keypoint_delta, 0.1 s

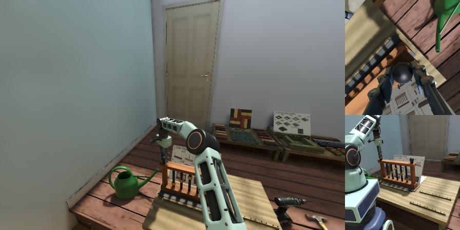R -59 570 662, 0 100 0, -69 0 73, 37. Base. Camera 1065, 0 34 94, 100 0 0

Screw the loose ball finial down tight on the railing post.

R500500501474500495527500504 B500500500
